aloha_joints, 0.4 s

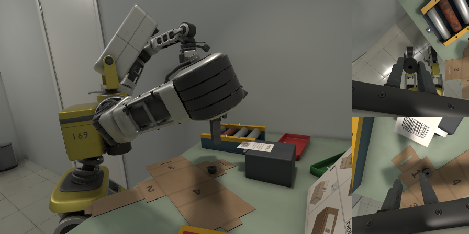R joints 120 58 -99 125 -68 94 -99, 335 -207 96, 0 0 -100, -24 -97 0, 33. L joints 148 25 -115 87 -39 98 40, 381 111 270, 0 0 -100, -24 -97 0, 26. Torso joints 240. Base. Camera 80 -738 301, 24 95 -21, 96 -26 -9
[2.586, 0.436, -2.012, 1.525, -0.689, 1.708, 0.700, 0.23, 2.088, 1.006, -1.733, 2.184, -1.193, 1.642, -1.732, 0.30, 0.240, 0.000, 0.000, 0.000]

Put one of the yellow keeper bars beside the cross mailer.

[2.585, 0.437, -2.012, 1.527, -0.689, 1.707, 0.700, 0.20, 2.047, 0.656, -1.795, 1.863, -1.194, 1.540, -1.234, 0.27, 0.240, 0.000, 0.000, 0.000]
